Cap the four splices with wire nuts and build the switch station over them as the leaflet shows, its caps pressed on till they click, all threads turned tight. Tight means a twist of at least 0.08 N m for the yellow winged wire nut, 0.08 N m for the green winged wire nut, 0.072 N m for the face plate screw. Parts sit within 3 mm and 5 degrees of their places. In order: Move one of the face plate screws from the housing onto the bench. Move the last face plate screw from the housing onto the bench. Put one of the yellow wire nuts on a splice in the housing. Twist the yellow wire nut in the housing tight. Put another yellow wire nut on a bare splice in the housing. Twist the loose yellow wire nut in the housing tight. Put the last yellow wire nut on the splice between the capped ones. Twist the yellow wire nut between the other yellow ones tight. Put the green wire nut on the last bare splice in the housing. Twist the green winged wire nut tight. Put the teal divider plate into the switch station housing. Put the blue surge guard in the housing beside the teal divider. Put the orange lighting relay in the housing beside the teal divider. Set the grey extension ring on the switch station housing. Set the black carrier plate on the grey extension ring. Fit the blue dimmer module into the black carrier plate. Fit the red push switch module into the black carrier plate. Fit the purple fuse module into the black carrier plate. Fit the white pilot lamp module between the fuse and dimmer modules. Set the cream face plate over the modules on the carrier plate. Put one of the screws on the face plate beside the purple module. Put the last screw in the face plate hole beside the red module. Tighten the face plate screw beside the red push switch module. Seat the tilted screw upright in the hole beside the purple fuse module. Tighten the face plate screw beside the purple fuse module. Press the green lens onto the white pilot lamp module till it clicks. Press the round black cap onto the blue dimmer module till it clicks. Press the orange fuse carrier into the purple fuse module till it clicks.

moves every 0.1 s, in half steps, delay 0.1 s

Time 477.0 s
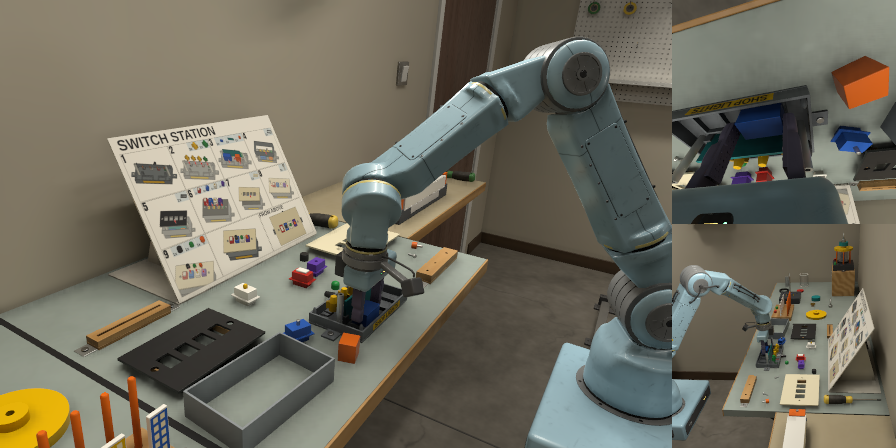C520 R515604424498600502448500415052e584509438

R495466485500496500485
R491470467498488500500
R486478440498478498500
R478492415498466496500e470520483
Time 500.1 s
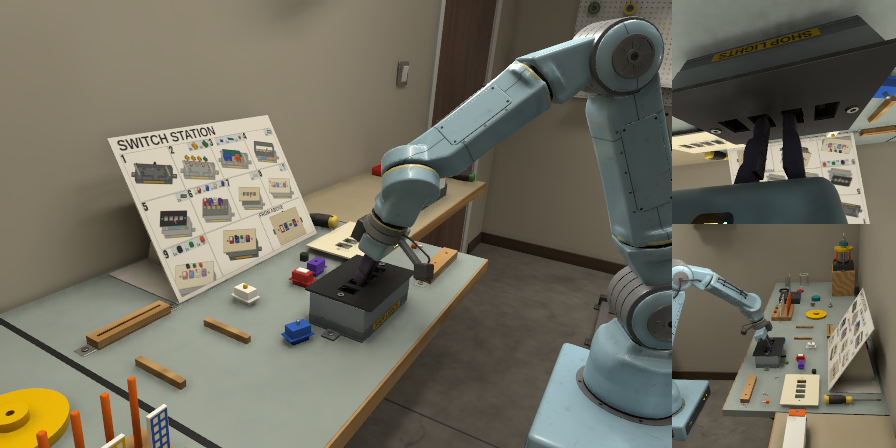C520 R515594438471594519447500415016e599502434

R495466493500494498500
R484472482503482492500
R471482469504464484512
R462492460504448476500
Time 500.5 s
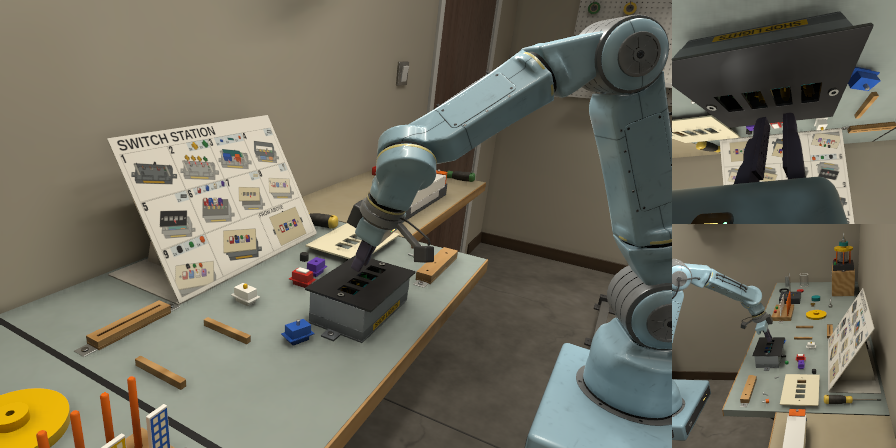C520 R512588434474595516460505408017e598502435

R458498456505436474500
R457504451503432474500
R459510452500432476500
R457516451498428478500
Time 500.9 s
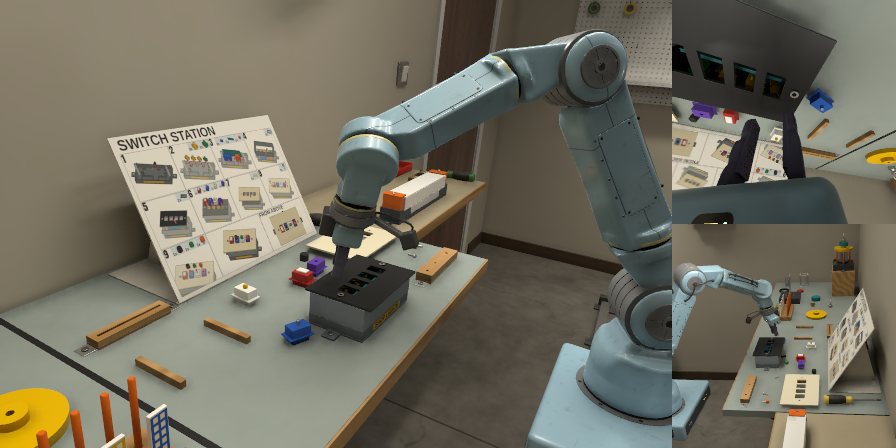C520 R503589424486599508510510401028e584509437

R456526453496428480500
R457538451494432479500
R466546460493446485500
R478550474495468491500e453542509
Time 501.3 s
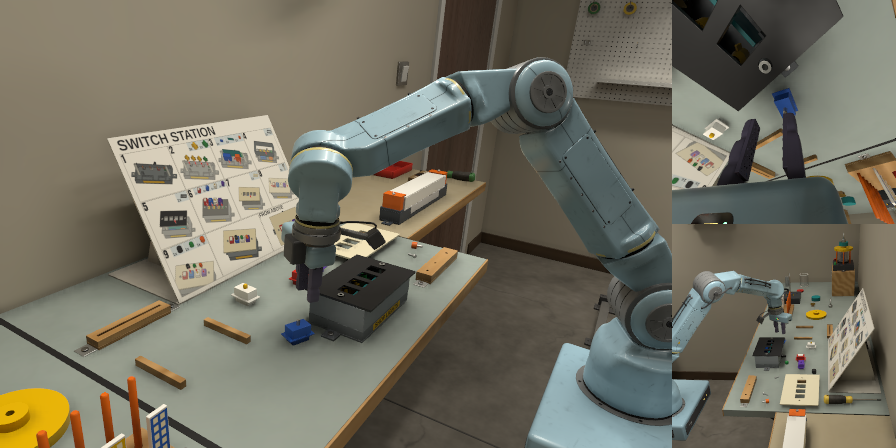C520 R494596414499600501556502417028e569520439

R489538489498488498500
R494520497500496500500
hold
hold
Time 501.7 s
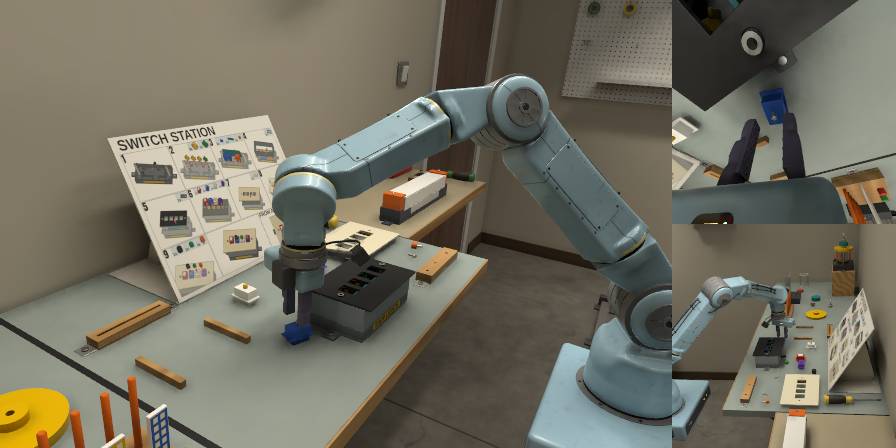C520 R493601413500600500561500421028e565524440

hold
hold
R502512500
R504524498
R504528500498500500500
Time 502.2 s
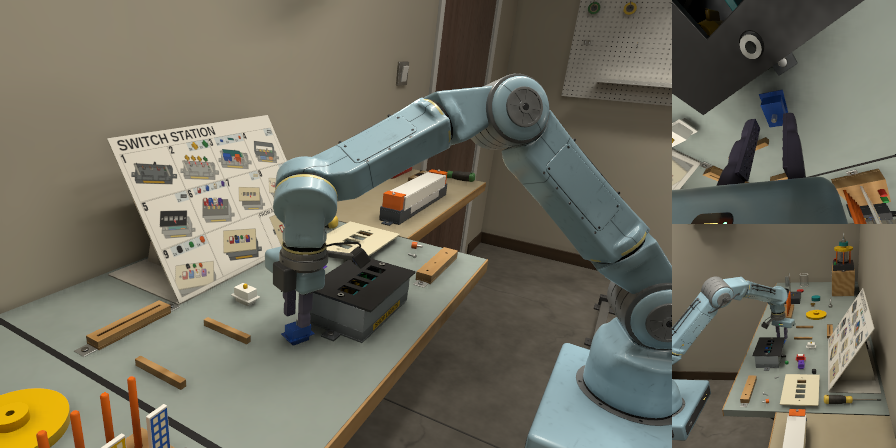C520 R493604413500600500561500421028e565524440

R504526500498500502472
R502516500
R500506498500500500500
hold
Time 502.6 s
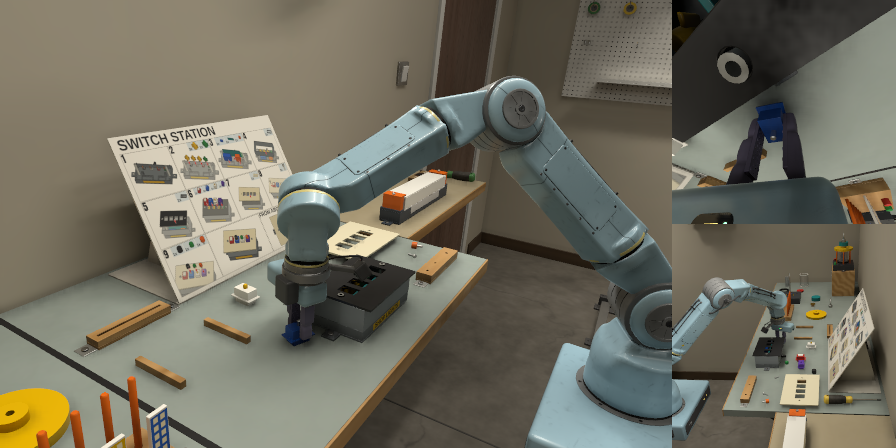C520 R493607413499600499561500420021e565525440

hold
R500500500
R500498500
R500490500
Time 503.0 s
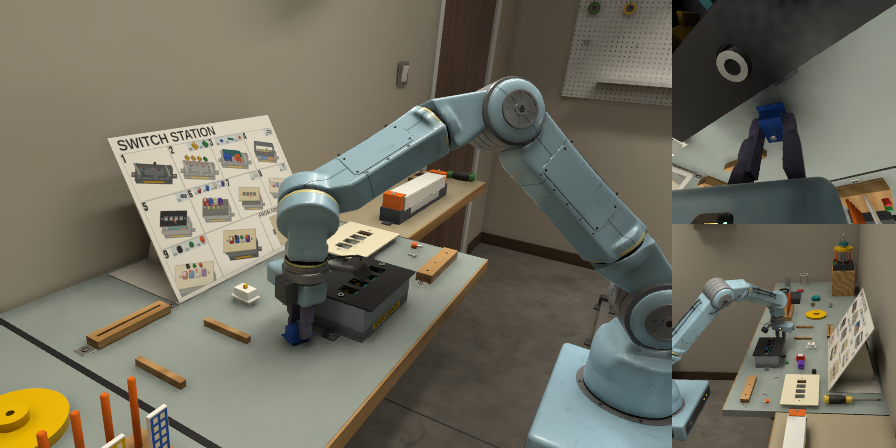C520 R493607413499600499561500420021e565525440

R500478500
R502458502500502500500
R506438505500506500500
R515416514500520500500
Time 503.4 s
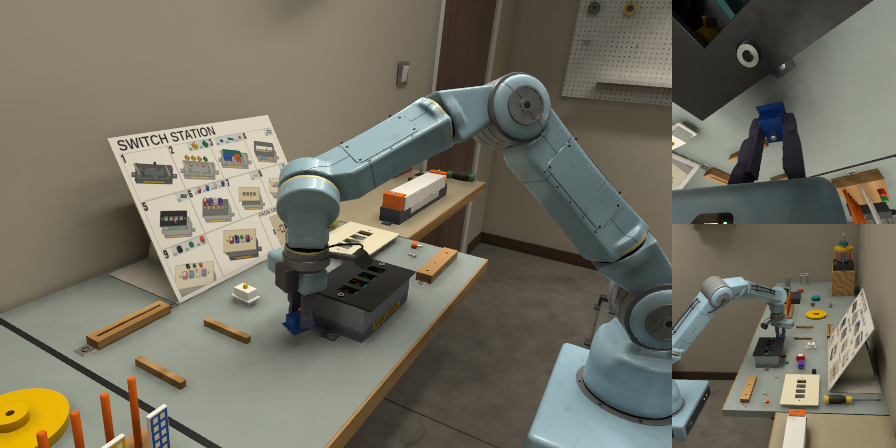C520 R494599413499600499559500419021e568522440

R524406524500538500500
R535416536500560500500
R544434545500576500500
R547460549498584498500
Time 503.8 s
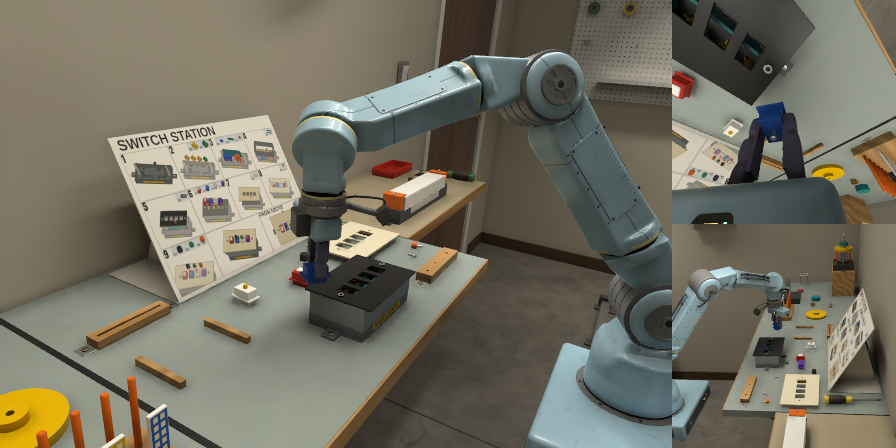C520 R501581420499600499521500402021e580512439

R548484547498586498500
R548510547500586498500
R546530545500580500500
R533548535500556500500
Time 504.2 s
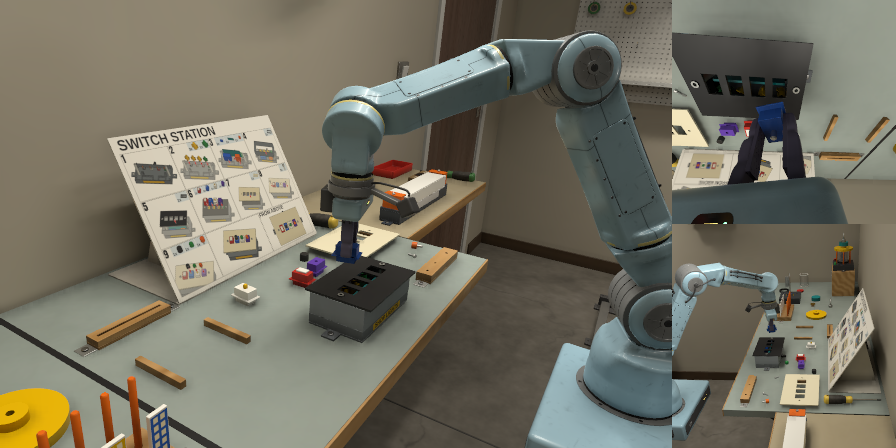C520 R511582430499600499459499409021e589507439

R520554522500530500500
R507536509
R502512502
R500500500500500500500
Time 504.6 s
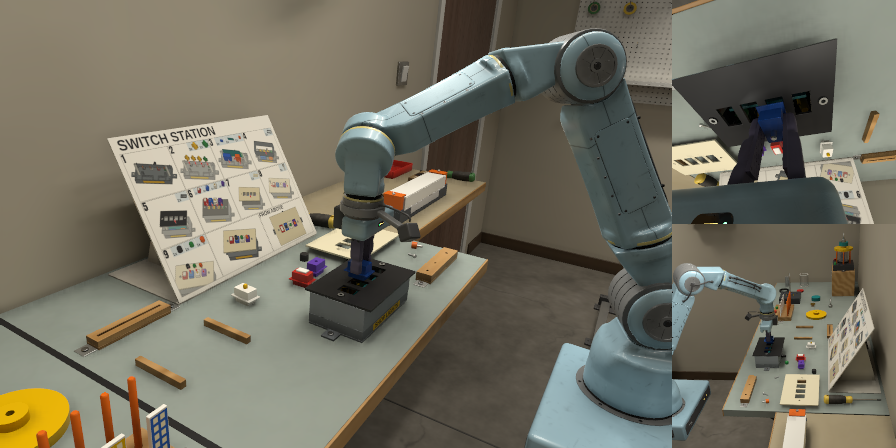C520 R514590433499600499448499415021e590507440

R500500500
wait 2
R498508498500500498500
R498514498
R498516498500500498500
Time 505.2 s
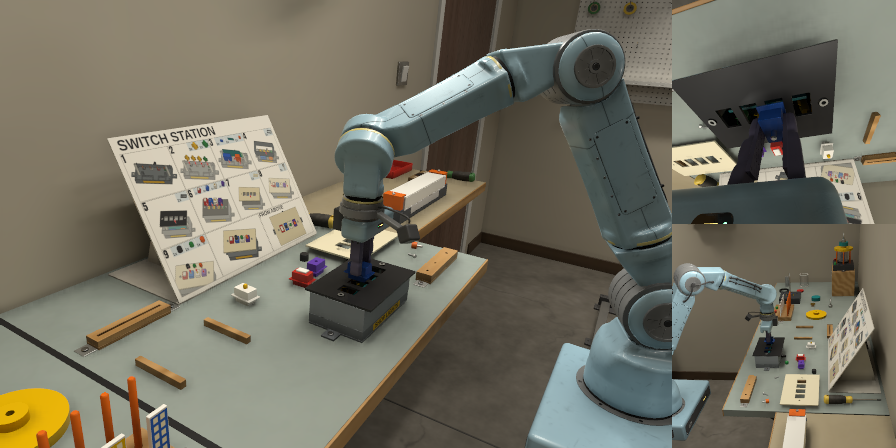C520 R513591433500600499447499415021e588507440

R500512500
R500514500
R500516500
R500510500
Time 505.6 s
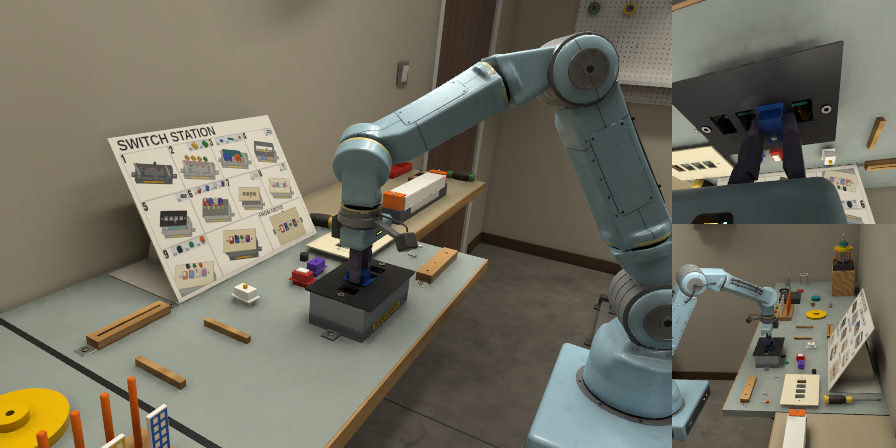C520 R513594433501600499447500415021e587508440

R500504500
hold
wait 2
R500502500500500500510
R500502500500500500506
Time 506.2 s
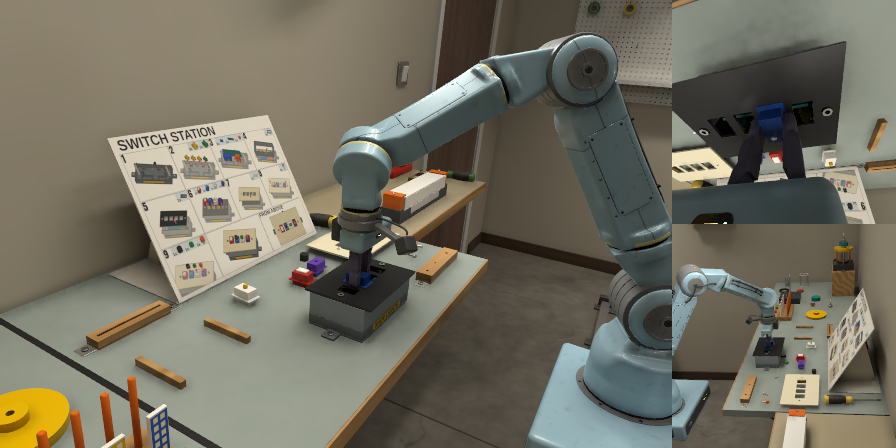C520 R513595433500600500447500415021e587508440

hold
hold
R500494498
R500484498
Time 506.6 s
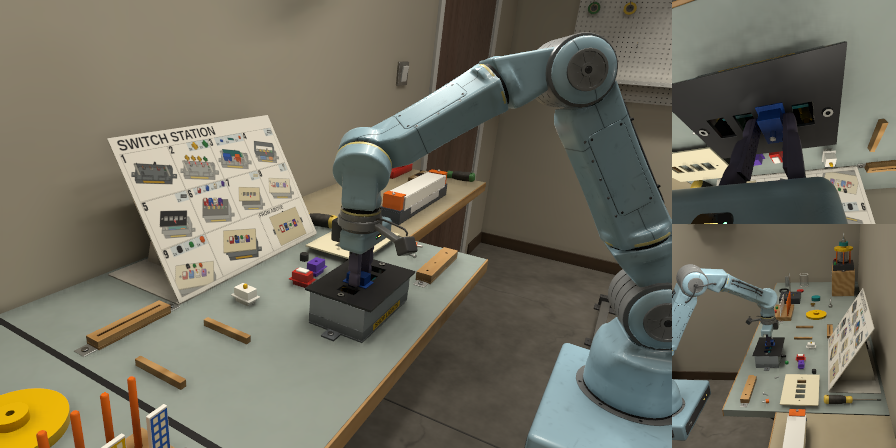C520 R513595433500600500447500415027e587508440

R500472498
R498466500
R491468507500510500500
R480478522500526500500
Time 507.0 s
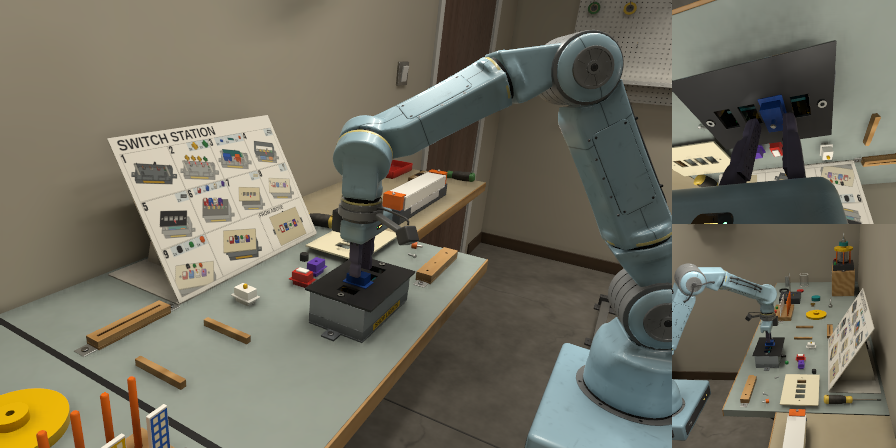C520 R513589433500600499447500415027e589507439

R468492537500546500514
R459504550500566500500
R454512554500578500500
R452516556500582500500
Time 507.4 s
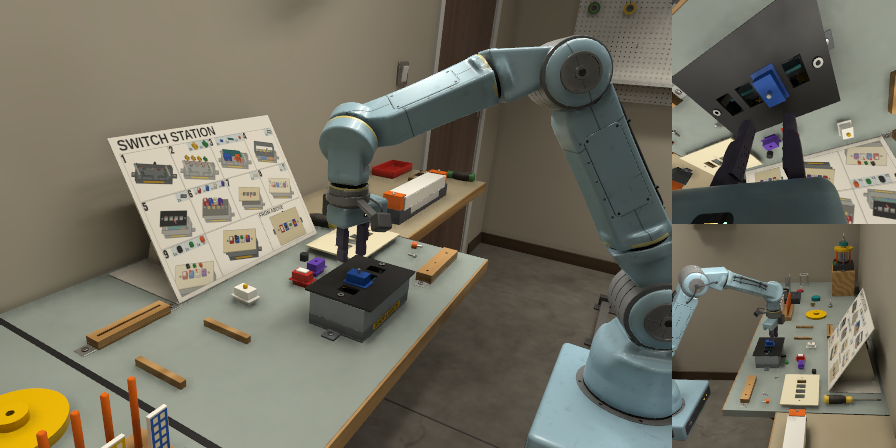C520 R506587442500600499418500443041e582511441

R452520554500582500500
R452522556502582500500e452538513
R452526554502582500500e452540515
R452532558500584500500
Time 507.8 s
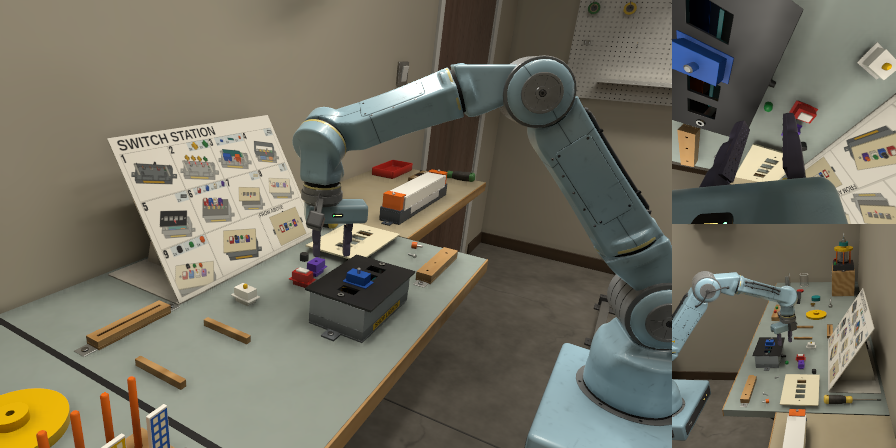C520 R495592453501600500400501501041e572519443

R457538550500572500500
R466542539500550500500
R480534524502528502500
R491518513
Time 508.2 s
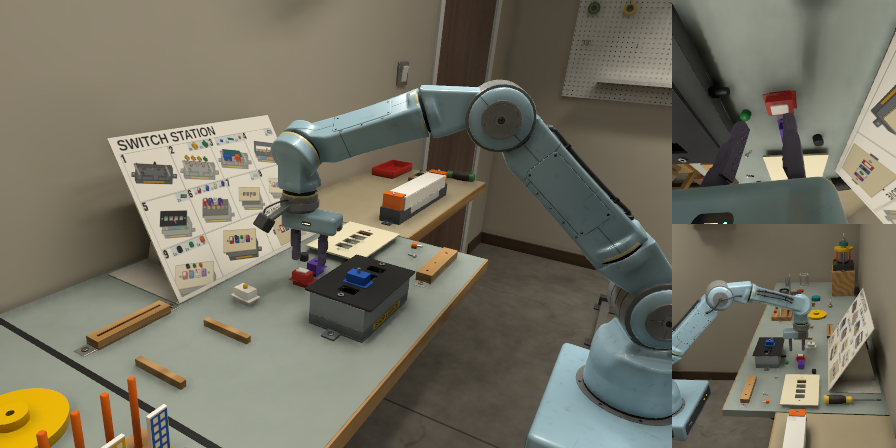C520 R487600463501600499411501546041e563528445

R500502502500502500500
hold
R500500500
hold
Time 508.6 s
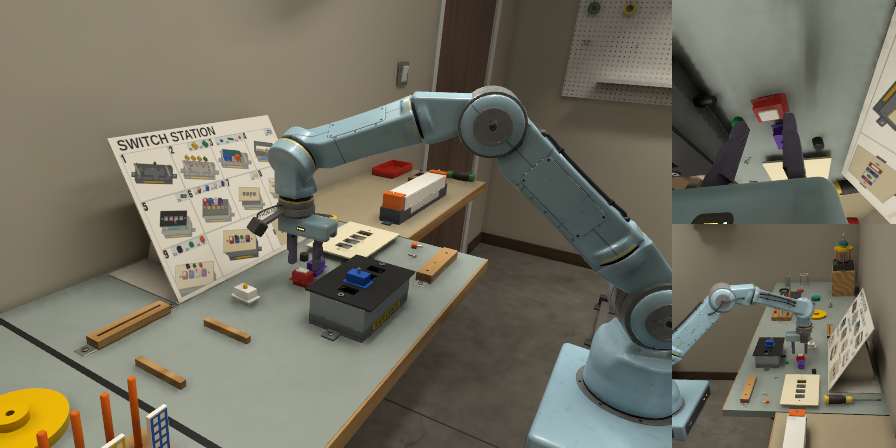C520 R486601464501600500413501548041e563528446

hold
R500512498500498502500
R498526498
R498532500
R498528500500500502500
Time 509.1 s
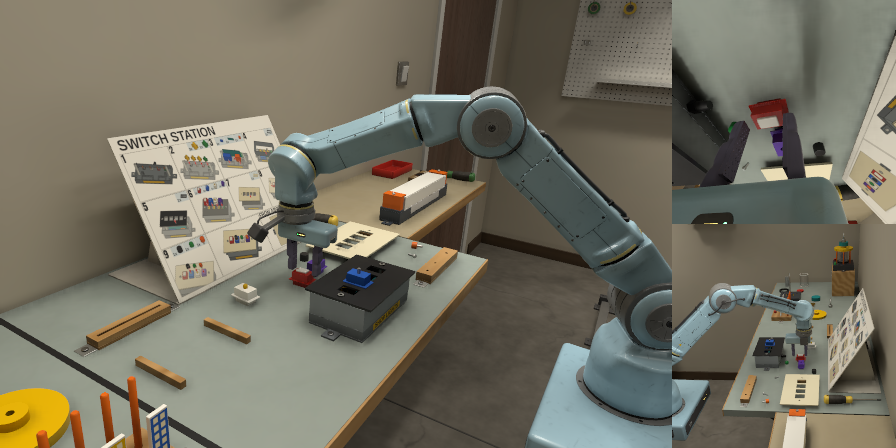C520 R486606464500600500412500548041e562529446

R498516500
hold
R500500500
R502498500500500500460
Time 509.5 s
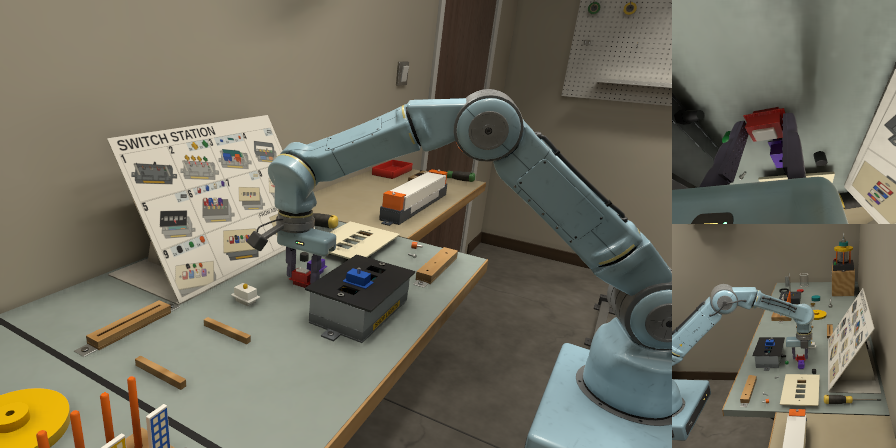C520 R486608464499600499412499548041e561529446

R500500500
hold
hold
hold
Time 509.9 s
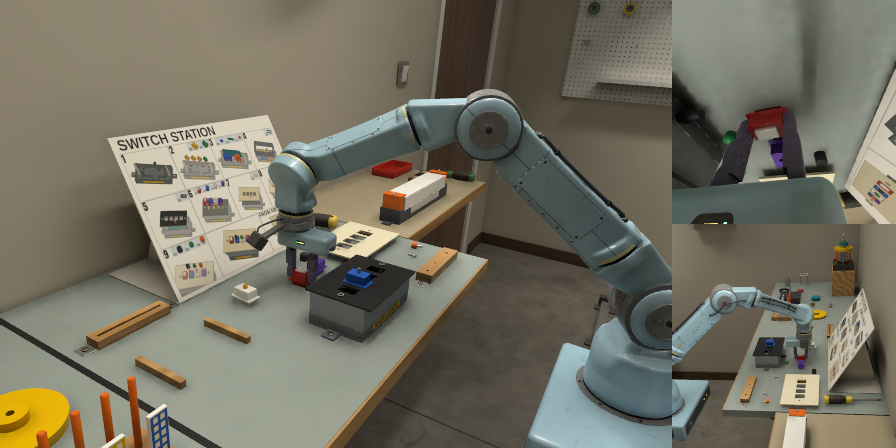C520 R486608464499600499412500548033e561529446

hold
R500498500
R500490500
R500478500
R502460498
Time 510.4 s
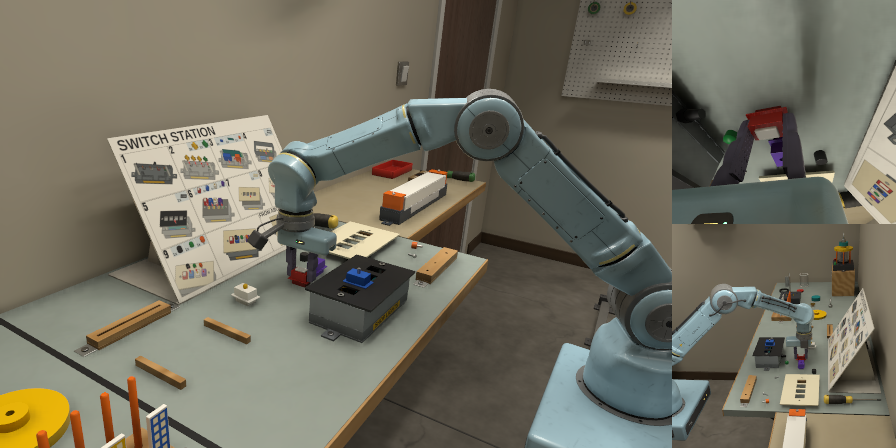C520 R486606464499600499412500548033e562529446

R505442492
R512420479
R519412466
R531418449498502500500
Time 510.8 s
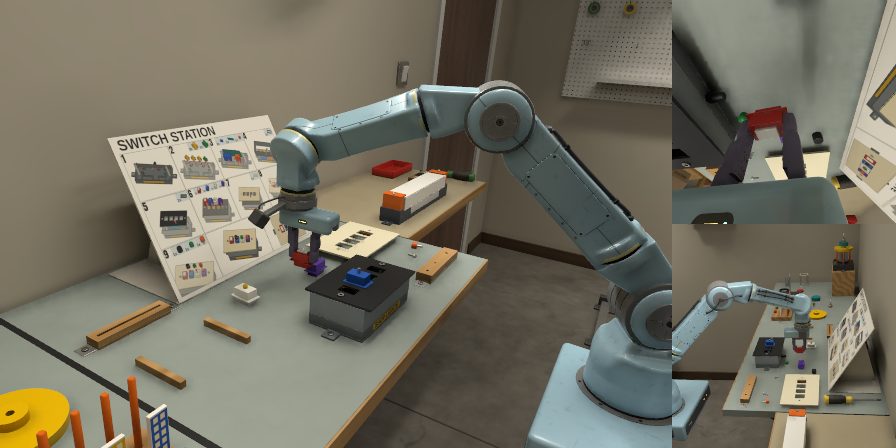C520 R488592461499600499412499548033e568522443

R541434436498504500500
R550456423500504500500
R553478415500504498500
R551508415500504498500
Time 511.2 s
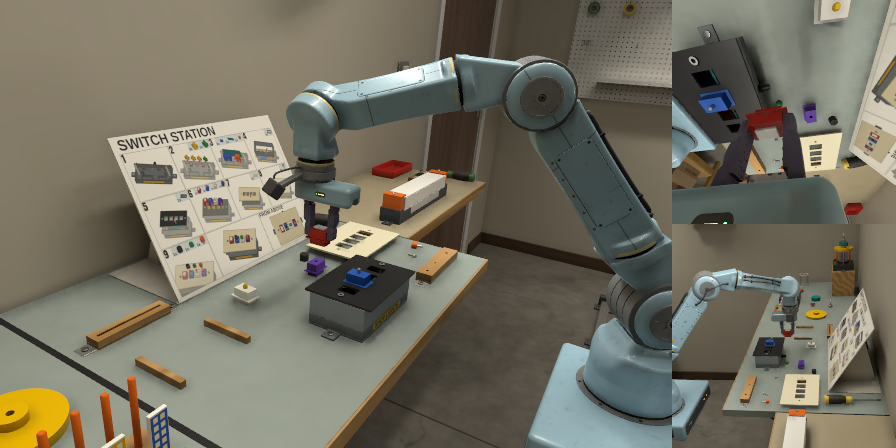C520 R497580446499600499413499550033e579513434

R548532422500504500500
R534548445
R519552470
R507536489
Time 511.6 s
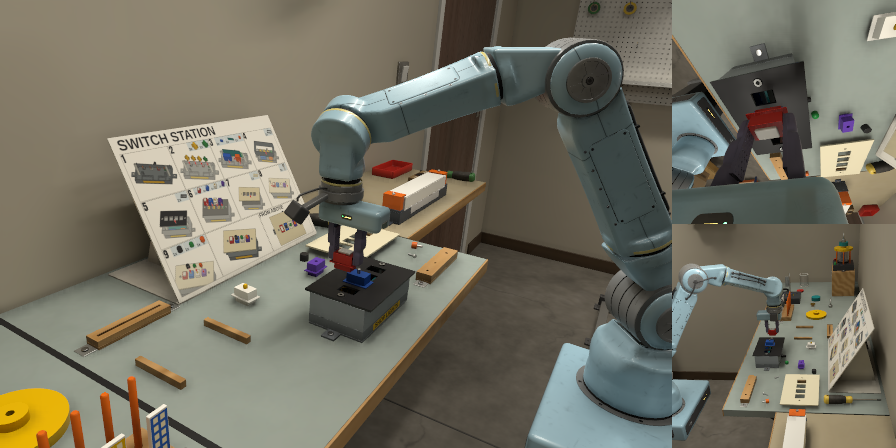C520 R506587431499600499414499552033e584509429

hold
hold
R498500500
hold
hold
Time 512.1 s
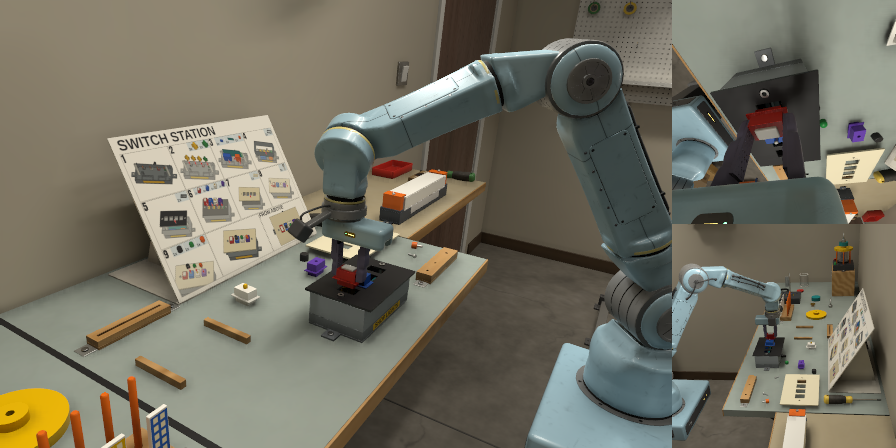C520 R506590431499600499414500552033e583509429

hold
R502506500500502498500
R502514500500502496500
R502516500
R500512500500500498500
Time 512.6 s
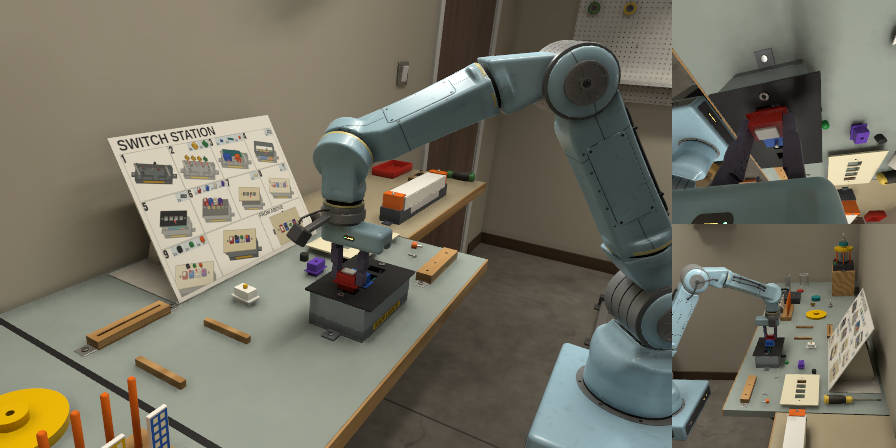C520 R506592431501600499415501552033e582510429

R500512500
R500516500
R500512500
hold
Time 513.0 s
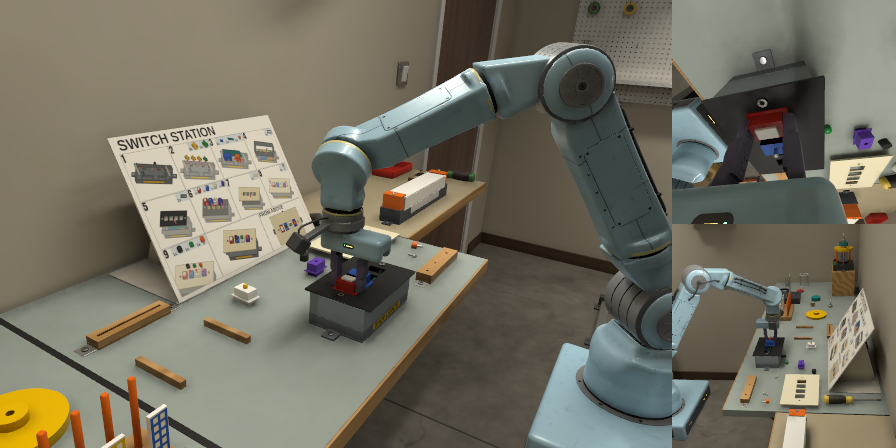C520 R507595431501600499415501552033e581511429

hold
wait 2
R500502500502500500510
R500502500502500500506
R500500500500500500500
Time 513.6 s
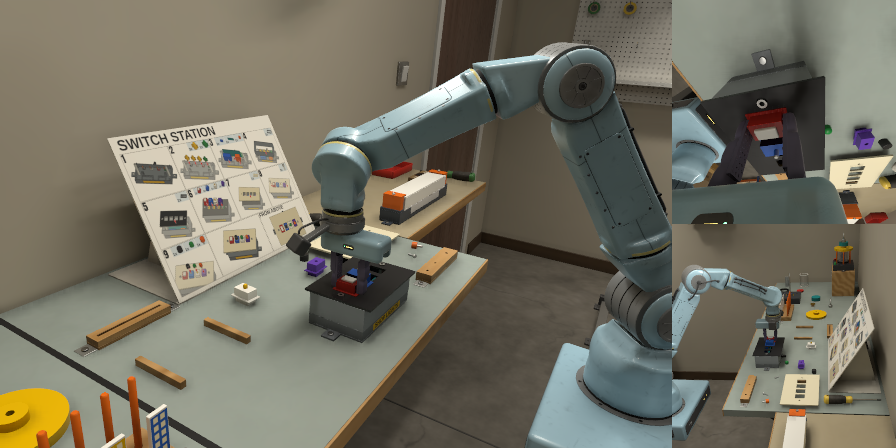C520 R507595431501600500415501552039e581511429

hold
R500494500
R498484500
R498472502
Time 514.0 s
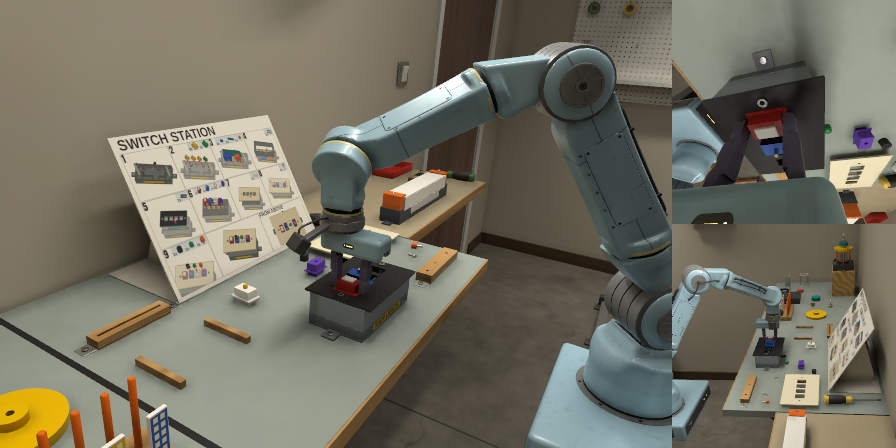C520 R506593431501600500415501552039e582511429

R498466502
R497468514500510500500
R495480534500526500500
R492492558500546500503
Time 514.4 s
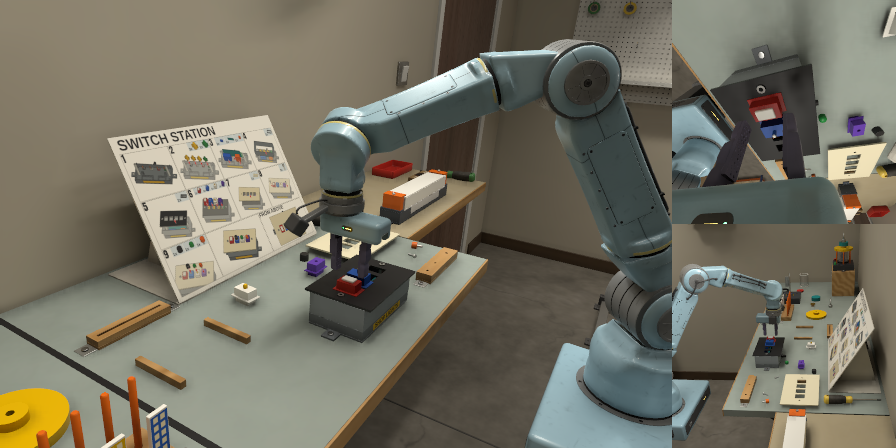C520 R506587434501600500420501560039e583510430

R489504573500566500500
R486512581500580500500
R486516583502584500500
R488520583502584500500
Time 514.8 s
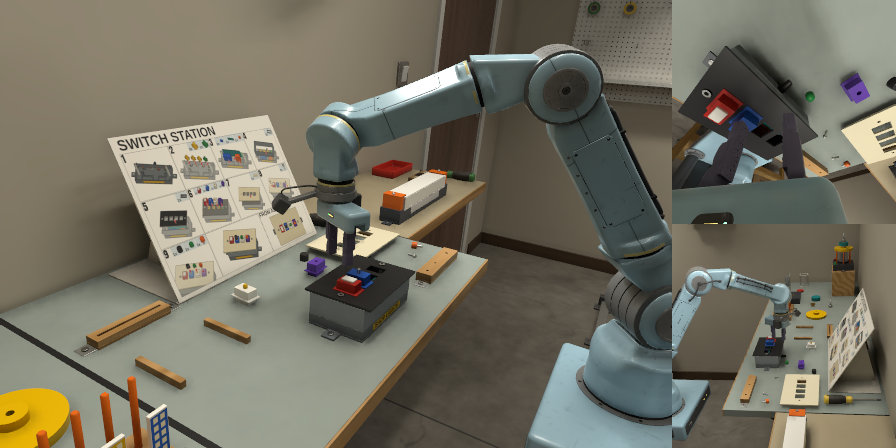C520 R503589451501600499464501593042e578513433

R488522583500584500500e471522525
R488526583500582500500
R488532585502584500500
R487538575502572500500
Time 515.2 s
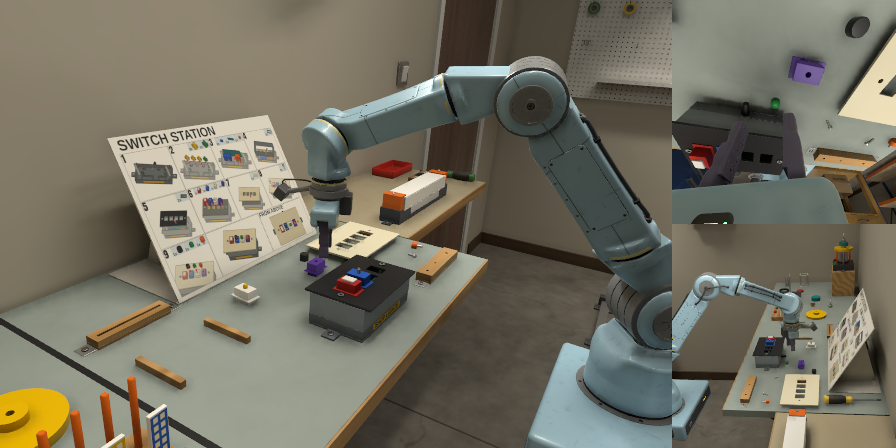C520 R500595469501600499526500597042e571519438

R490542559500550502500
R494534538500528502500
hold
R500502502
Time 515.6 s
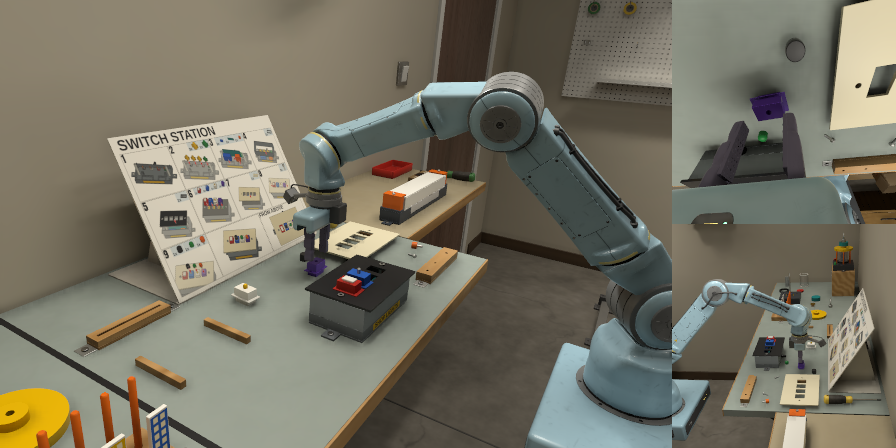C520 R498602478500600499550501587042e566524441

hold
hold
hold
R500512500
R498526500
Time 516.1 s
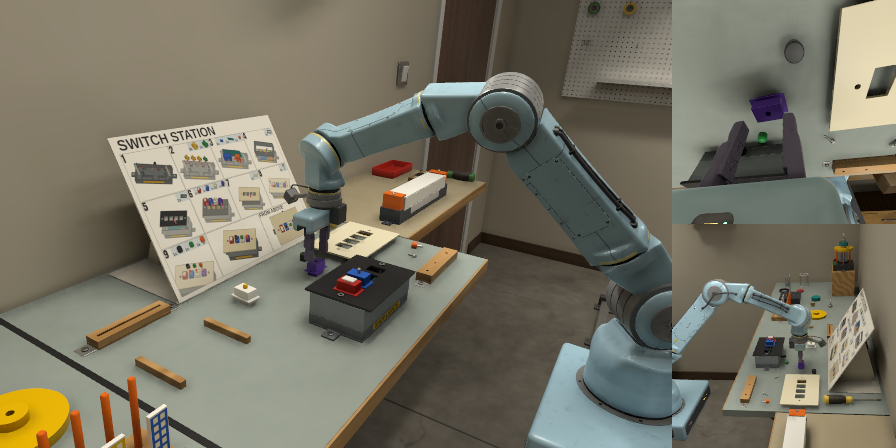C520 R498601478500600499549501587042e566524441

R498532500502498500500
R498528500502498502460
R500516500500500502460
R500506500500500500460
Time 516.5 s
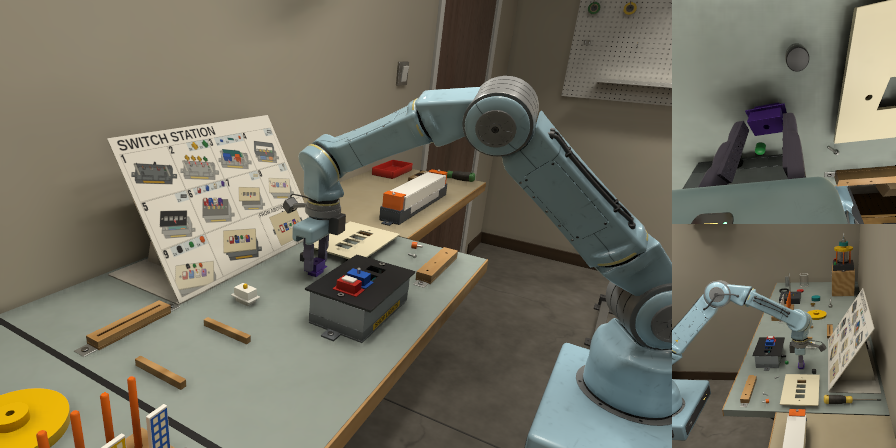C520 R498608478500600500549500587035e564525441

hold
hold
hold
R500500500
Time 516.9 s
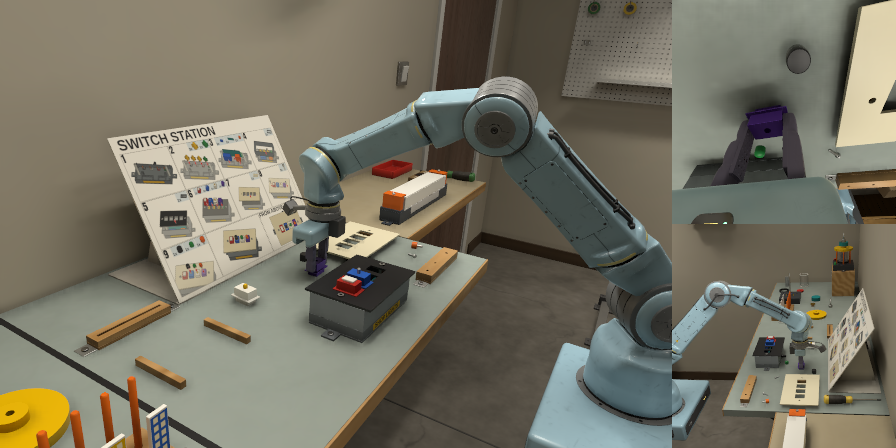C520 R498608478500600500549500587033e564525441

R500492500
R500480500
R502462496500498500500
R507450491500490500500
R518440478500468500500
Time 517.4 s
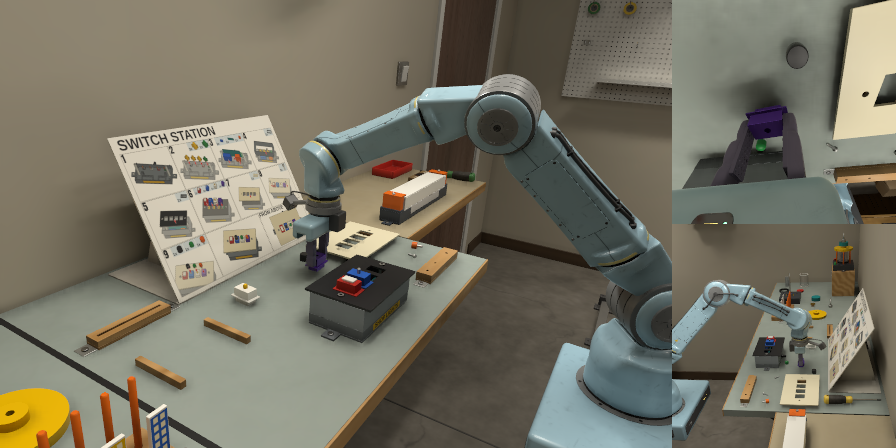C520 R499602478500600500547500588033e567523440

R528438465500444500500
R532450459500432500500
R532466457500426498500
R532480457500426498500
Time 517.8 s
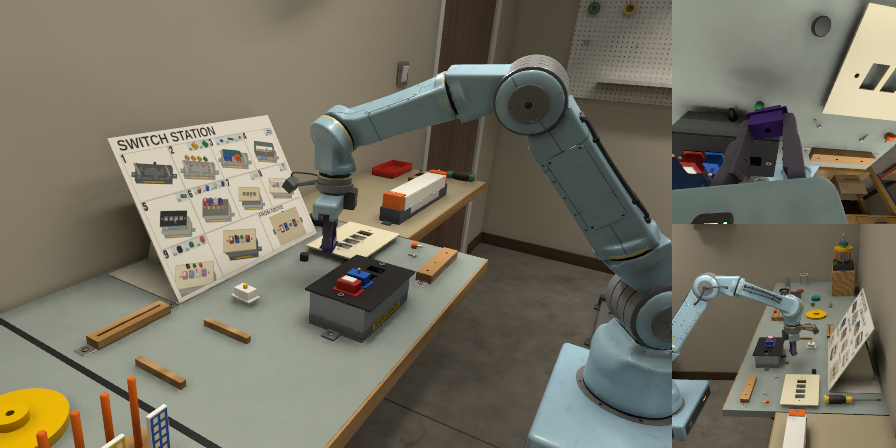C520 R504590470499600500507500600033e577514438

R532486457500426500500
R532490459500426500500
R532494457500424498500
R532498457498426498500
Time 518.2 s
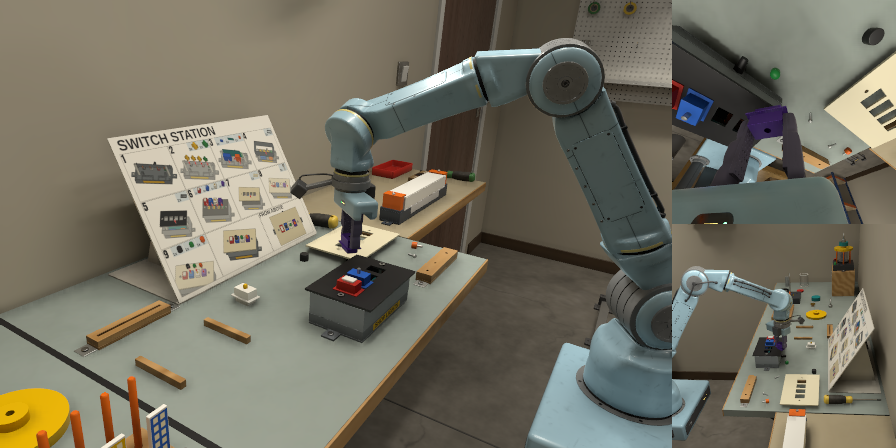C520 R512587461499600500452499588033e586508437

R532504459500428498500
R528510465500442500500
R521516472500462500500
R512512485500480500500
